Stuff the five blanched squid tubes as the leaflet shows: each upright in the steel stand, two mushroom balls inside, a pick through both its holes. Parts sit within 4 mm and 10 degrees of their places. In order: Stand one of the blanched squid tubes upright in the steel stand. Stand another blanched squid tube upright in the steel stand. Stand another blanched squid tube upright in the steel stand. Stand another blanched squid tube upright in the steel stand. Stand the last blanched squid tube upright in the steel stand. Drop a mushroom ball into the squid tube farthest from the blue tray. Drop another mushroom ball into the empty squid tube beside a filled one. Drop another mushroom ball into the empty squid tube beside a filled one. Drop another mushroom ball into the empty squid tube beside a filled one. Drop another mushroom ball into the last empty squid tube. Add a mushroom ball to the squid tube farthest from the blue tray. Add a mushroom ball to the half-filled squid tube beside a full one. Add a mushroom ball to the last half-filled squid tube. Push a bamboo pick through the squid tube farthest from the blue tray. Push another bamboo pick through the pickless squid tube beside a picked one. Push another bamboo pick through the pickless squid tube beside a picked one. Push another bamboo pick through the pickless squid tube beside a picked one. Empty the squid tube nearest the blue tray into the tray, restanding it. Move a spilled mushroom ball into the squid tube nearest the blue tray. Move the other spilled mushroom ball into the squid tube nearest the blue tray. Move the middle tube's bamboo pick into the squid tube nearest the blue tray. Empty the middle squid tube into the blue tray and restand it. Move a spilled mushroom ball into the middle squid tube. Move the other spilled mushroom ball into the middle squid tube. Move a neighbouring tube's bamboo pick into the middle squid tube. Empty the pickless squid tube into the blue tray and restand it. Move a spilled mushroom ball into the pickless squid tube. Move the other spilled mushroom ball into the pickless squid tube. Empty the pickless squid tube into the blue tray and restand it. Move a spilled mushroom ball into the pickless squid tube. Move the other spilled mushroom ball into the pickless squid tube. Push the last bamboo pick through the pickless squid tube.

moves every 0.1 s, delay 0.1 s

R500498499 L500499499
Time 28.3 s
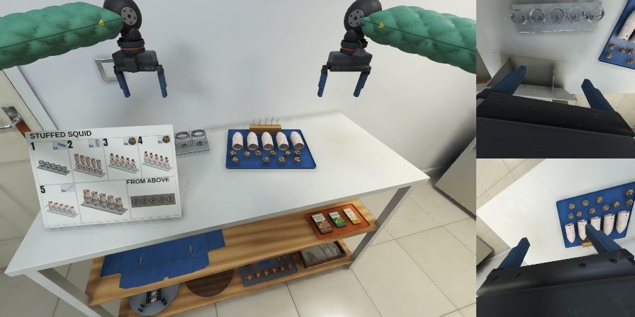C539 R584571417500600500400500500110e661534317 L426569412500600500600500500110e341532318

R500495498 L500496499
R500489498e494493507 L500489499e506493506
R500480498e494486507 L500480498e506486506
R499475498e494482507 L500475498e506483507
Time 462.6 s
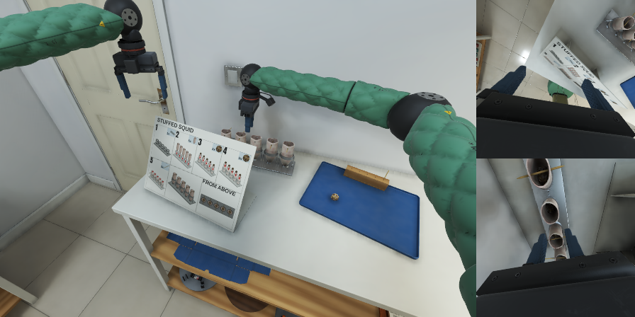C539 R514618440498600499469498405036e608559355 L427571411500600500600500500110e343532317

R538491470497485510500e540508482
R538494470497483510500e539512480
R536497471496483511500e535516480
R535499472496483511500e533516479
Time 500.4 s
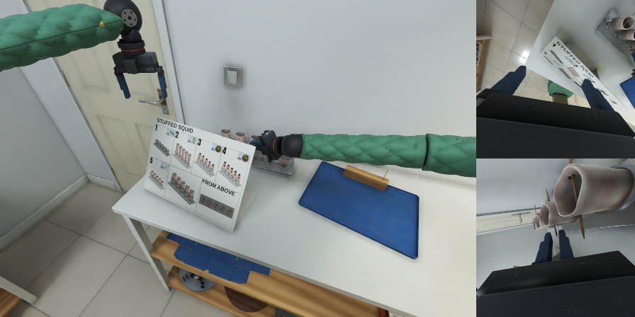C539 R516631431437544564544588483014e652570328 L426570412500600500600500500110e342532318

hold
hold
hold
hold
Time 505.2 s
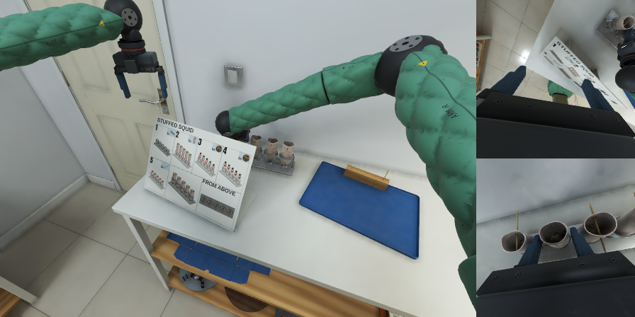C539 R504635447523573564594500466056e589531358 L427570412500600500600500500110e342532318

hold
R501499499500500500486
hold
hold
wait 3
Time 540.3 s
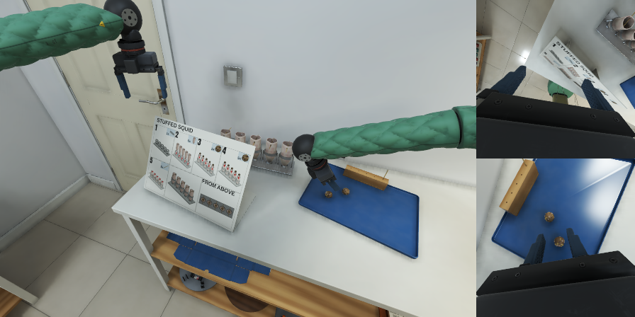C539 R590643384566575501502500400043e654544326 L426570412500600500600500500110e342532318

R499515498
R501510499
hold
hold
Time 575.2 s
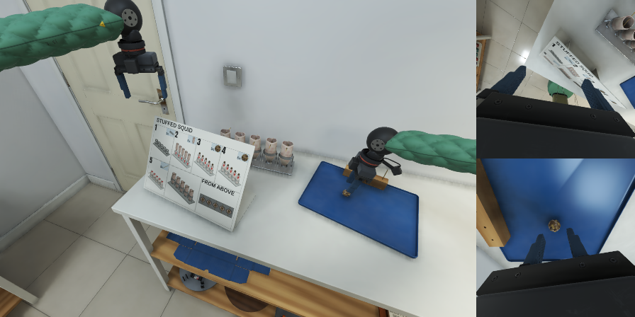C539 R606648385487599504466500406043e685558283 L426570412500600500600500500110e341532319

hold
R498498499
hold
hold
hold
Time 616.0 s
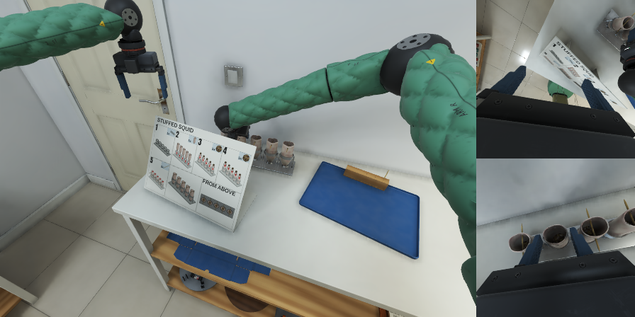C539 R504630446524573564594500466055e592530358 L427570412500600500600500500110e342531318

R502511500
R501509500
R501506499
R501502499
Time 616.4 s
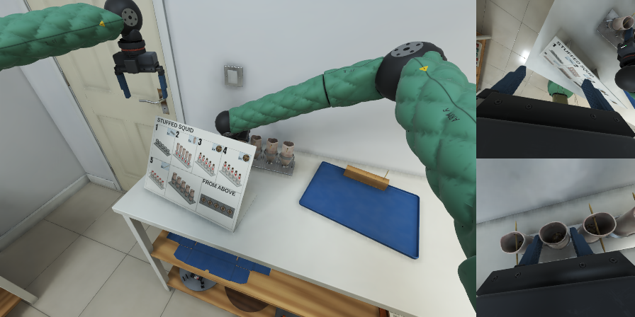C539 R504635447524573564594500466055e591534358 L427570412500600500600500500110e342531318

hold
R501498499500500500487
hold
hold
hold
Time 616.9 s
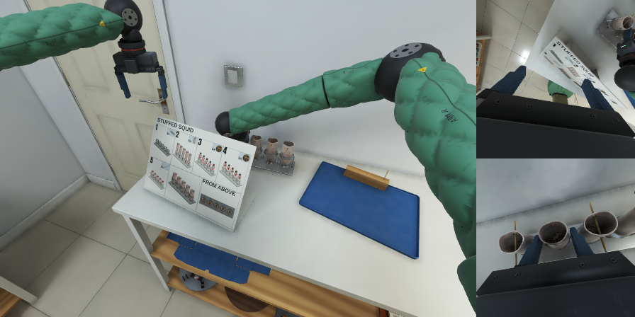C539 R504635447524573564594500466055e591534358 L427570412500600500600500500110e342531318

hold
hold
hold
hold
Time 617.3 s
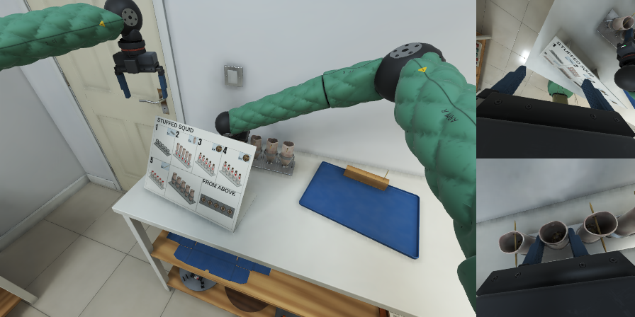C539 R504635447524573564594500466045e591534359 L427570412500600500600500500110e342531318

hold
hold
hold
hold
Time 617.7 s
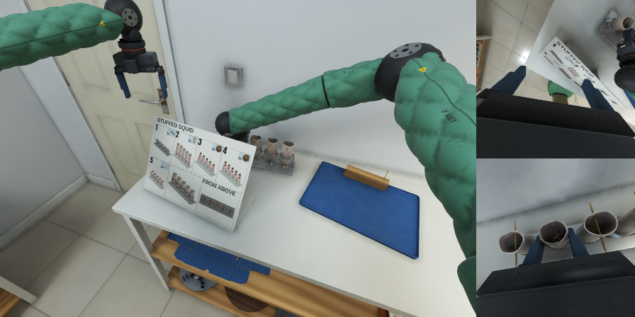C539 R504635447524573564594500466045e591534359 L427570412500600500600500500110e342531318

hold
hold
hold
R501495499500500500490
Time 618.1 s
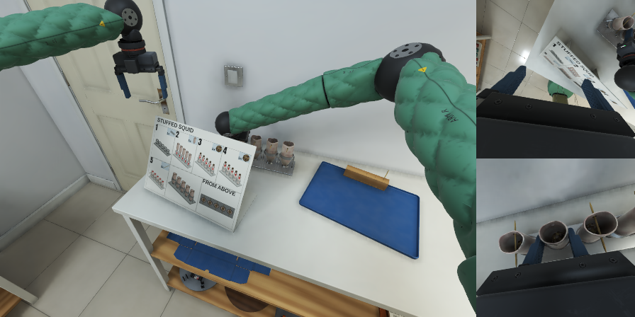C539 R504635447524573564594500466045e591534359 L427570412500600500600500500110e342531318

R501490499
R501485499e494498501
R501482498500500501490e496495500
R500479498500500501490
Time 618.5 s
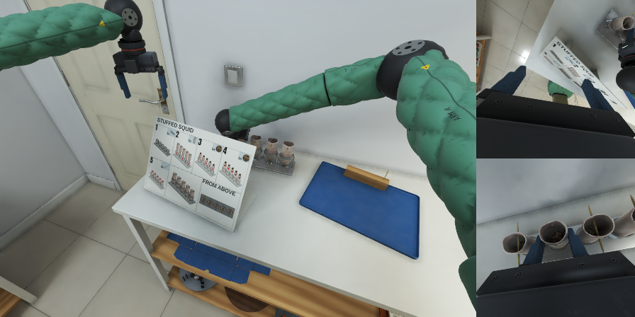C539 R504632447524573564594499466044e591532358 L427570412500600500600500500110e342531318

R501479498500500500490
R501478499
R501478499
R501479499
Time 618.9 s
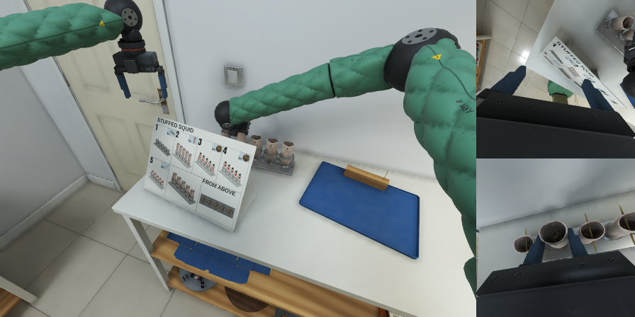C539 R504625447523573564594500466044e593528357 L427570412500600500600500500110e342531318

R501478499
R501474499
R501470499e497490498
R501467499e496489498
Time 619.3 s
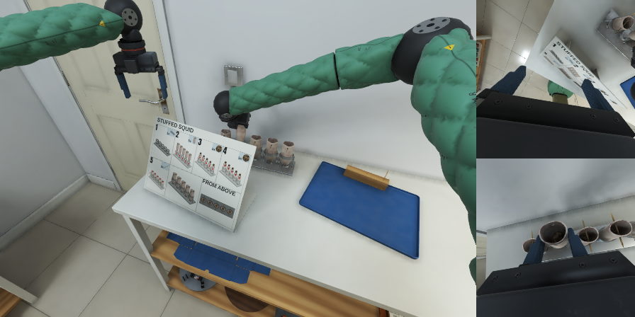C539 R504615447523573564594500466044e594523355 L427570412500600500600500500110e342531318

R503465497e499488497
R514470487499500501500e513489493
R528477476497500501500e527491489
R539488467493500503500e539497486
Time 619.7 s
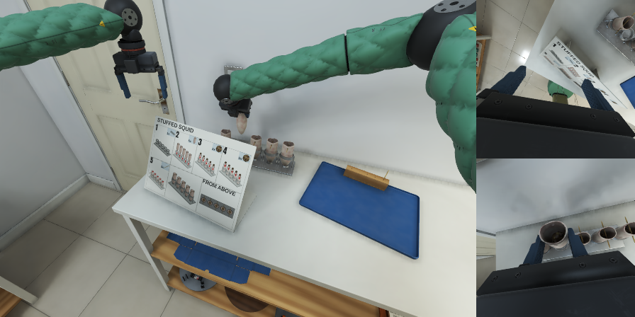C539 R506602445523574564594500466044e598515352 L427570412500600500600500500110e343531318

R544495463488500504500e544501484
R545502460485500505500e547506482
R544505460484500505500e544510482
R544508459484500506500e545513480
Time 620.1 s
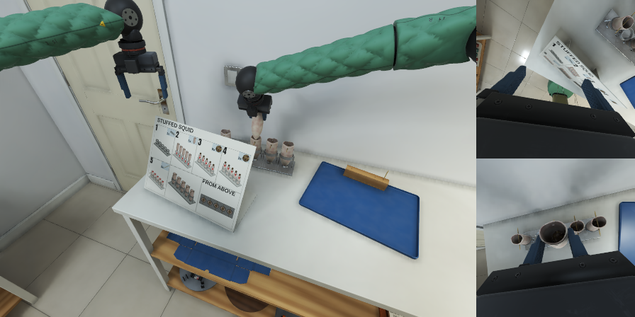C539 R522600431519583552594500466044e618512343 L427570412500600500600500500110e342531318

R544510459484500506500e544515479
R543513459484500505500e541517479
R543515460484501505500e538519479
R542518461484501506500e535521479
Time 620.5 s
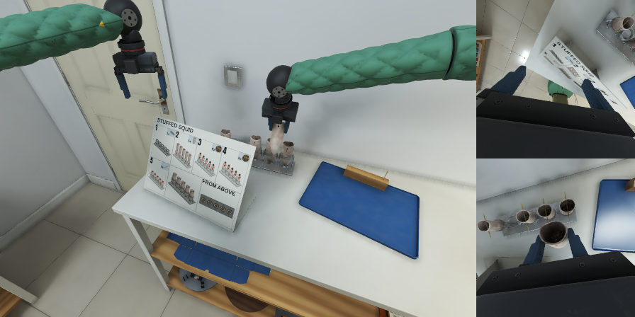C539 R540604414511594532594500467044e639516332 L426570412500600500600500500110e342532318

R541519462484500506500
R541522461484500506500
R541524461484500505500
R539526462484500505500e525523480
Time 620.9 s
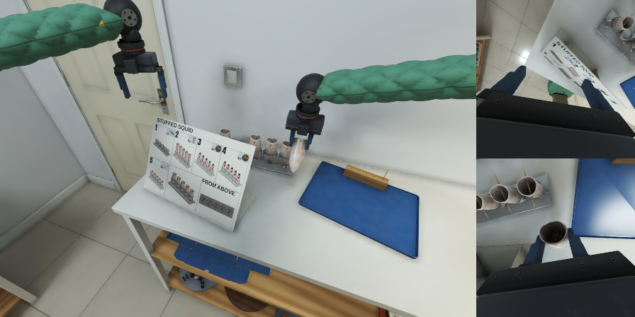C539 R557612398503599510594500466044e655524320 L426570412500600500600500500110e342532318

R538527464484500506500e523522480
R538529464483500506500e521524481
R537530464484500505500e519525482
R536531465485500505500e516525484
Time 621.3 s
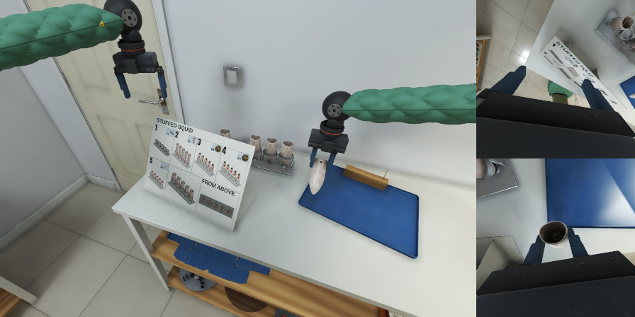C539 R573624383495599487594500466044e668533309 L426570412500600500600500500110e341532318

R535532466486500505500e515525484
R532530470489500504500e511520487
R526528475493500502500
R516522484491500503500
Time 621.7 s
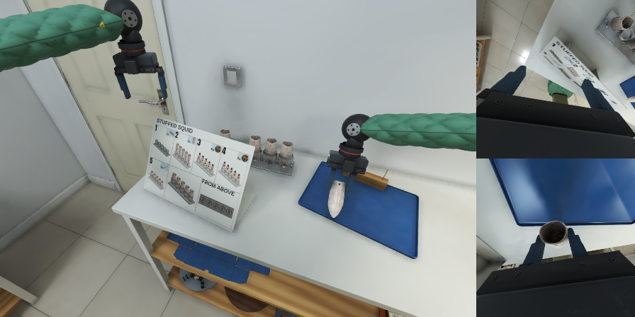C539 R587638369488594468594500466044e676542299 L426570412500600500600500500110e341532318

R506517494487500504500
R500513501485500505500
R498512502485500505500
R499510501486500505500e483512526
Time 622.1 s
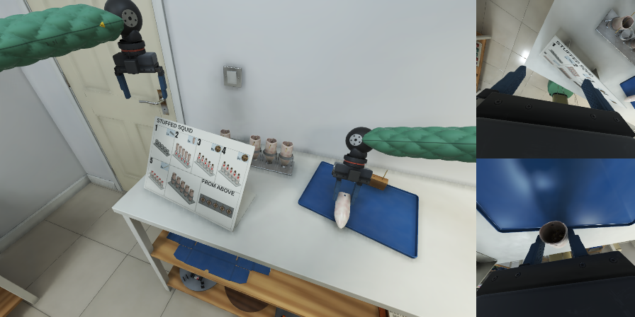C539 R592647366483586453594500466044e675548301 L426570413500600500600500500110e341532319

R500509499486500505500e483512525
R500507499486500505500e483512524
R500506500487500505500e483514523
R500504501489500504500e484513521
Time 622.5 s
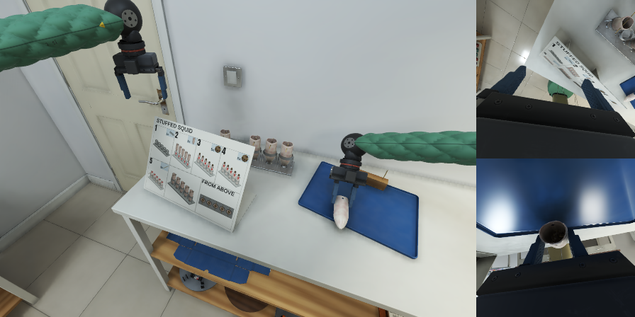C539 R592652366477573436594500466044e670553308 L426571412500600500600500500110e341532318

R500502501491500503500
R500500501492499503500
R500500500492500503500
R500498500493500502500
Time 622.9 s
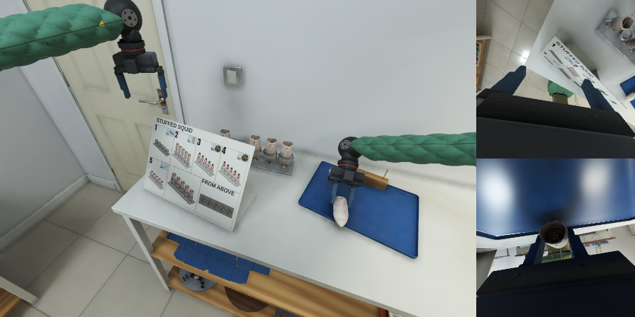C539 R592653367473562426594500466044e666556313 L426570412500600500600500500110e341532318

R500496500493500502500
R500495500494500502500
R500496499494500502500
R500496500495500502500
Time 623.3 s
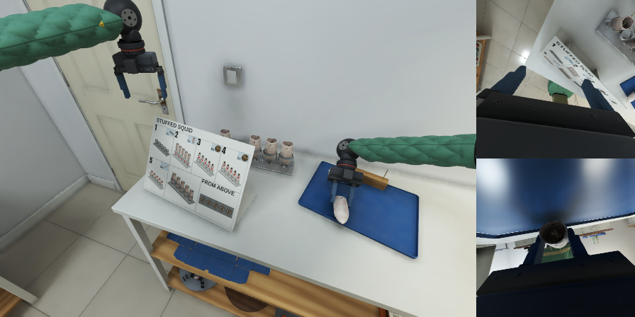C539 R592652368471554421594500466044e664559316 L426570412500600500600500500110e341532318

R500496500495500502500e489505512
hold
hold
hold
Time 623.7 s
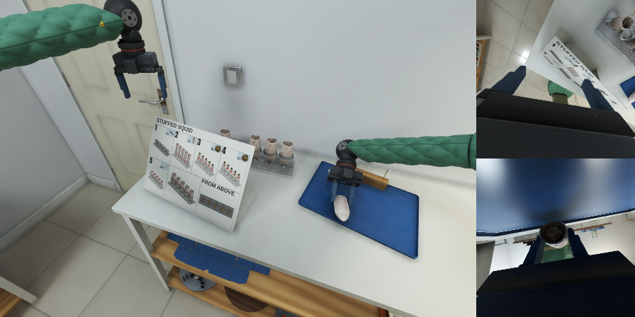C539 R593652368470547417594500466044e663559318 L426570412500600500600500500110e341532318

hold
R499498499
hold
hold
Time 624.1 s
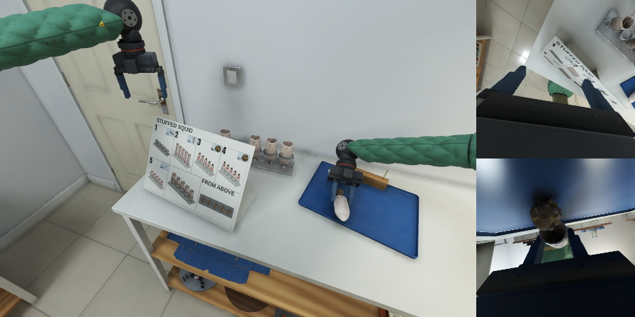C539 R593651368470547417594500466044e663559318 L426570412500600500600500500110e341532318

R499498499
hold
hold
hold
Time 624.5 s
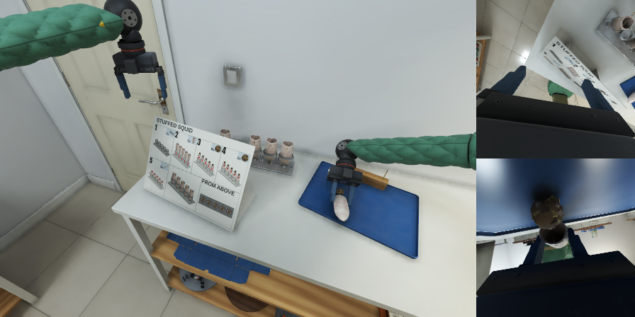C539 R592651368470547417594500466044e663559318 L426570412500600500600500500110e341532318

hold
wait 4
R500485499
R499471499e498491503
R498456501e500485500
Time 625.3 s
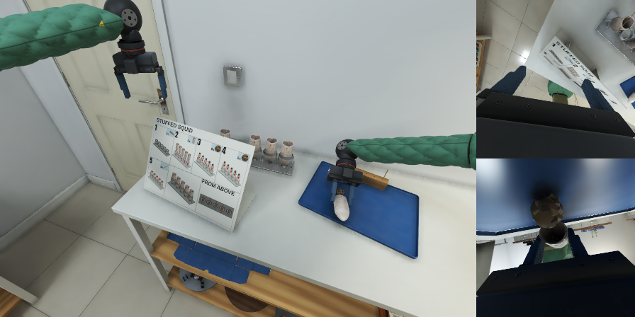C539 R592650368470547417594500466044e663559317 L426570412500600500600500500110e341532318

R494451503e498483502 Le506502507
R482456513504500498500e490484511
R469467522509500496500e481485521
R465476527514500495500e479482522
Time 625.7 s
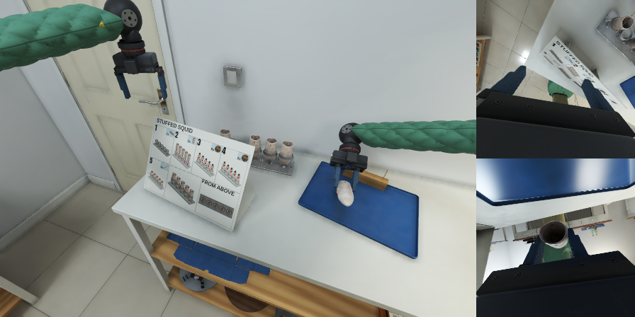C539 R589632371470550418594500466044e664550316 L426570412500600500600500500110e341532318

R468481525517500494500
R472483522518500494500
R472483522519500494500
R473484523519500494500e481481516
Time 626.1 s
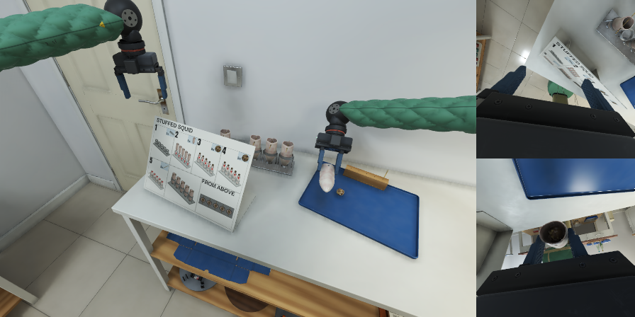C539 R576624381476569432594500466044e659542320 L426571412500600500600500500110e342532318

R472484524519500493500
R472484524518500493500
R471484525519500493500
R472485525518501494500e476482517
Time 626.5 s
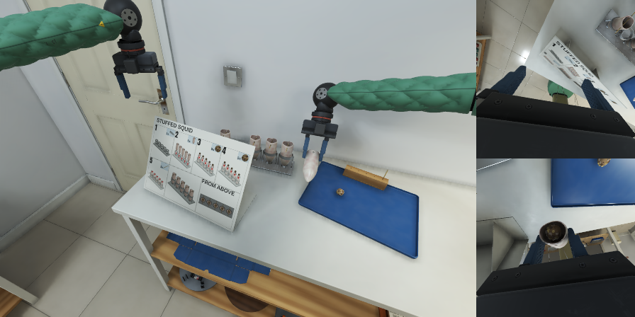C539 R564618392484587453594500467044e653533325 L426570412500600500600500500110e341532318

R471484526519501494500e474479517
R471485525519500494500
R472486524519500493500
R472486526519500493500
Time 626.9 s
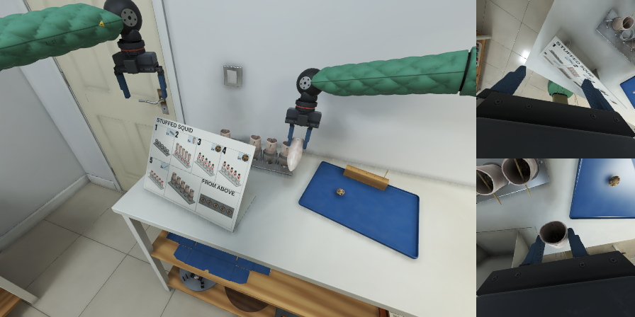C539 R553613402491596475594500466044e645524329 L426570412500600500600500500110e341531318

R471486526518500493500e467484519
R471486526519500494500e466483518
R471486526519500494500e464484518
R472487526519500494500e463487518
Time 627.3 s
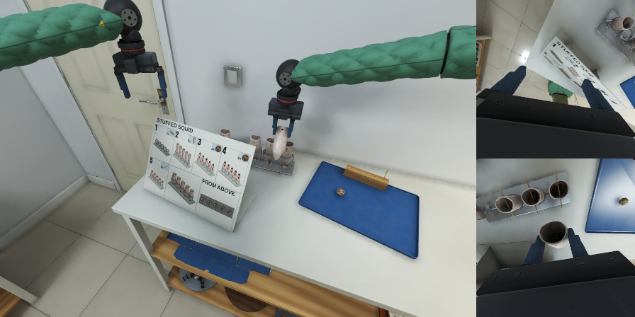C539 R541607413501600502594500466044e634515335 L426570412500600500600500500110e342531318

R472487526519500493500e461488518
R471488526519500493500e459489518
R471488526518500493500e458490517
R472489526518500493500
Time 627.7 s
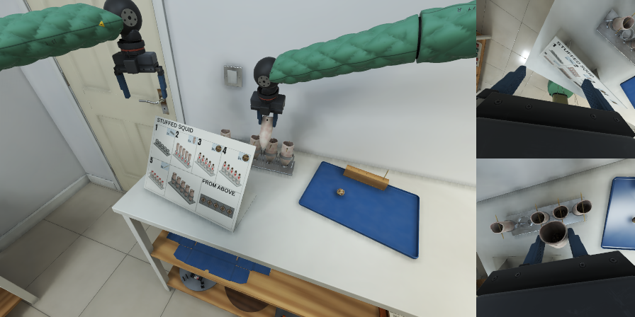C539 R527602426512594532594500466044e620508340 L426570412500600500600500500110e342531318

R471489527519500494500
R469489528519500494500
R466490529518500494500e447502519
R469502524512500496500e451510519
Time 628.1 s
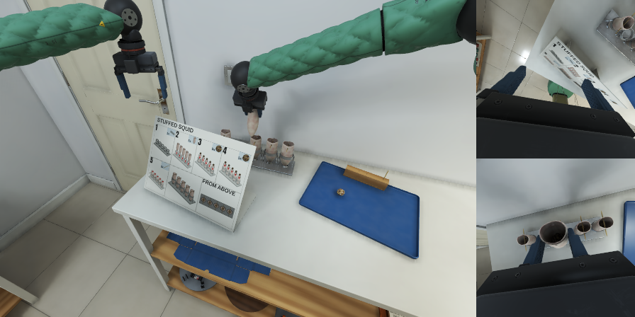C539 R514598438520581555594500466044e604503346 L426570412500600500600500500110e342531318

R476515519506500498500
R488528510
R497533503
R503525499
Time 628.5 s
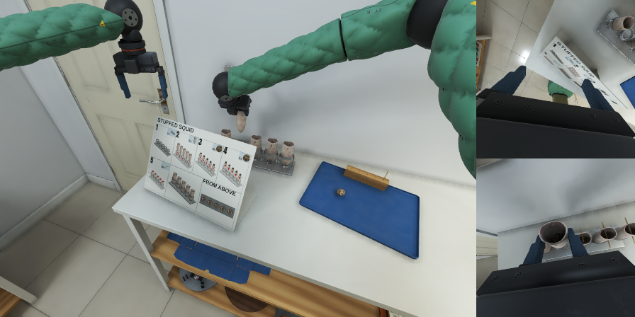C539 R504603447523574564594500466044e590507351 L427571412500600500600500500110e343531318

R502515498
R501508497
R500508497e489512506
R500507499
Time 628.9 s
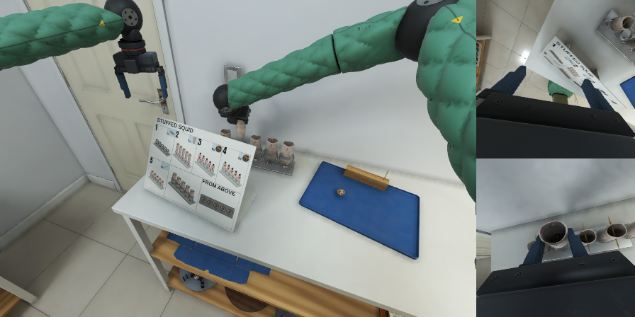C539 R503612447523574564594500466044e589512353 L427570412500600500600500500110e342531318

R501507500
R502506499
R502503499501500500500
R502501498
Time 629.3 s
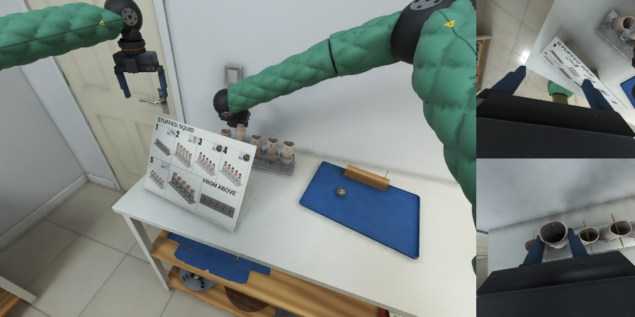C539 R504615447523574564594500466044e588514354 L427570412500600500600500500110e343531318

R501501498
hold
hold
hold
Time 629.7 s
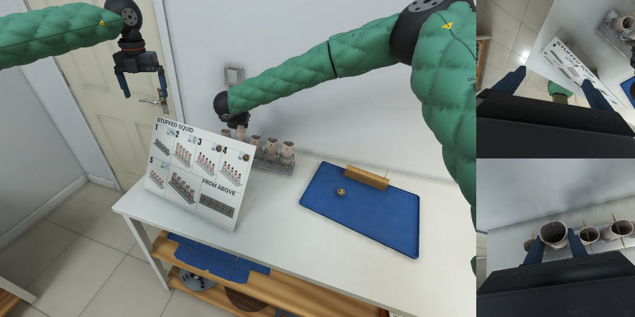C539 R504616447523573564594500466044e587514354 L427570412500600500600500500110e342531318

hold
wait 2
R502499498
R503498498
hold
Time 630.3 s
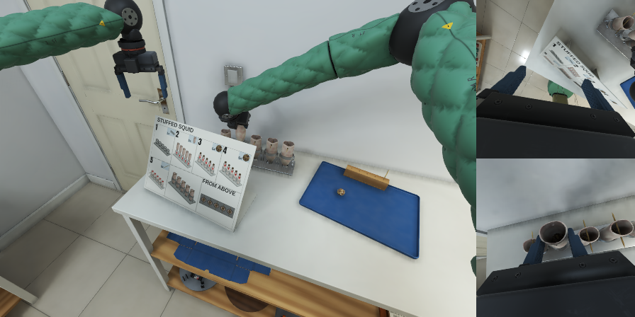C539 R504617447523573564594500466044e588514354 L427570412500600500600500500110e343531318

hold
hold
hold
R501499499
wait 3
R501487498
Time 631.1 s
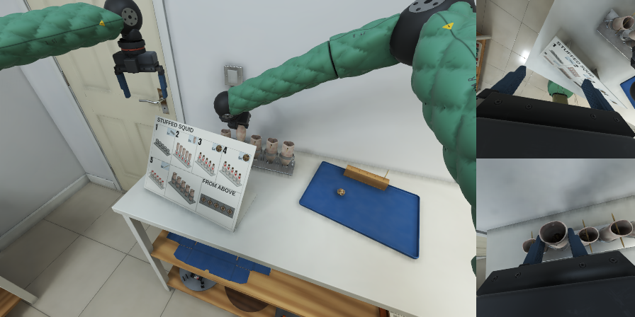C539 R504617447523573564594500466044e588514354 L427570412500600500600500500110e343531318

R501475498
R501467499
R502465498e497489497
R505465495e501487495
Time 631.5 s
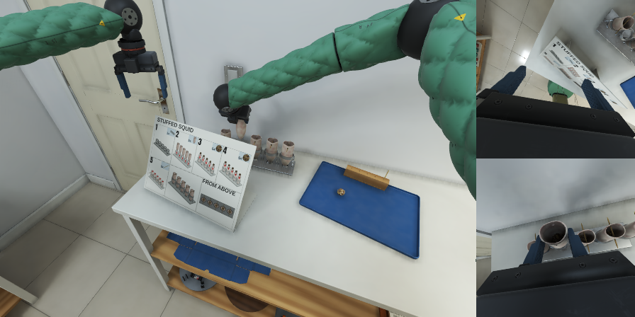C539 R504609447523573564594500466044e589510352 L427570412500600500600500500110e342531318

R511468490499500500500e508489494
R524485479495500501500e524496492
R535500468492500503500e536501490
R542511462488500505500e543508489
